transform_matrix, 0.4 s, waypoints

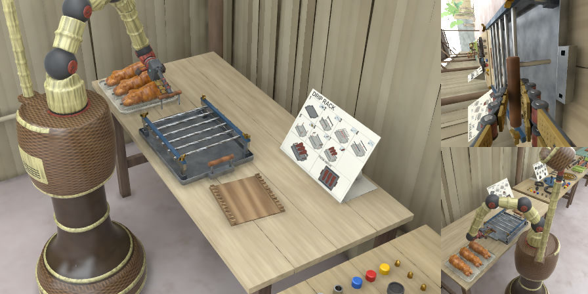R 496 -117 143, -31 -88 -37, 12 35 -93, 19. Base. Camera -1076 -1767 1462, 62 53 -58, 65 -76 0
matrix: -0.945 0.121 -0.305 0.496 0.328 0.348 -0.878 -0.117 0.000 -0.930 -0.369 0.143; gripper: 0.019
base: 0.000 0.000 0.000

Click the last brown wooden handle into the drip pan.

matrix: -0.944 0.115 -0.308 0.480 0.329 0.343 -0.880 -0.127 0.005 -0.932 -0.361 0.114; gripper: 0.010
